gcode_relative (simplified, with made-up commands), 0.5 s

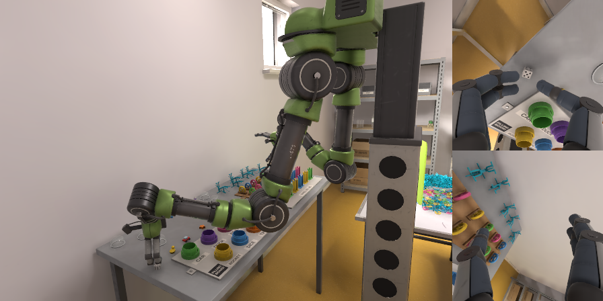R 515 -354 224, 86 -27 -43, 42 -12 90, 126, tips 0 -75 146, 12 74 147, -12 74 147. L 474 463 37, 0 0 -100, 68 -74 0, 25, tips 0 22 129, 12 -20 131, -12 -20 131. Base. Camera -166 953 532, 57 -80 -21, -82 -57 -6

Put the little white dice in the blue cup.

T2 G91 G1 X0.1 Y-0.8 Z-28.9 A0.0 B0.0 C0.0 S25.0
